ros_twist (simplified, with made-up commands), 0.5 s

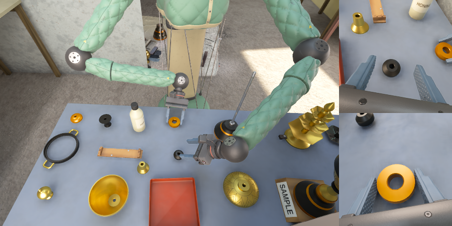R 580 -183 15, 73 -23 -64, -31 -95 0, 62. L 785 -162 99, -42 -66 -62, -85 53 0, 65. Base. Camera 1137 -276 792, -62 7 -78, 12 99 0

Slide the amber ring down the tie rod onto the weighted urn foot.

right_twist: {linear: {x: 0.041, y: 0.022, z: 0.123}, angular: {x: 0.00, y: 0.00, z: 0.17}}
right_gripper: {position: 0.052}
left_twist: {linear: {x: 0.000, y: 0.000, z: 0.000}, angular: {x: 0.00, y: 0.00, z: 0.00}}
left_gripper: {position: 0.065}
cmd_vel: {linear: {x: 0.000, y: 0.000}, angular: {z: 0.000}}
